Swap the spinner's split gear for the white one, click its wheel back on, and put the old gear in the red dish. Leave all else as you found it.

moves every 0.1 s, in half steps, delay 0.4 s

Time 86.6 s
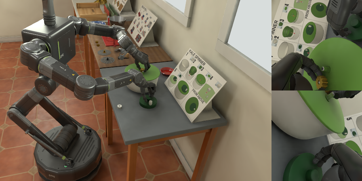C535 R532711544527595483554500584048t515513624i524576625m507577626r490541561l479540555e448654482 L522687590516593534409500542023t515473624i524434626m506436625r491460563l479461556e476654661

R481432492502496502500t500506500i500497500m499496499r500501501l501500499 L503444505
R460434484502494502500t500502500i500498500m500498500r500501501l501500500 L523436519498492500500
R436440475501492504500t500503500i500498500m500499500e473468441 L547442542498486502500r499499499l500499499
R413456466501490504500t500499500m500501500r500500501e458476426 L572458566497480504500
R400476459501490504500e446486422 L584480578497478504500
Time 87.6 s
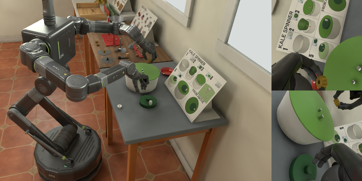C535 R514693537526596487547500588041t515519624i524574626m506575625r490540566l479539559e438646463 L536674603508594533404498529023t515473624i524434626m506436625r490459558l478459552e476646664

R435544477501494504500 L579566571496478501500
R458530483500496502500 L572570566498480502500
R479514492500498502500 L565570560498480500500
Ri500501500 L555564550498484500500
L545556542498486500500
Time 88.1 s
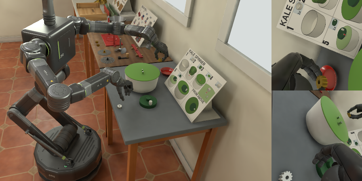C535 R493702529523597490539500592041t515518624i524574626m506575625r490540566l479539559e423650451 L557684622500595530401496511023t515473624i524434626m506436625r490459558l478459552e476649663

R498498500 L528538524498492500500
L512518511
L502502500500498498500
hold
hold
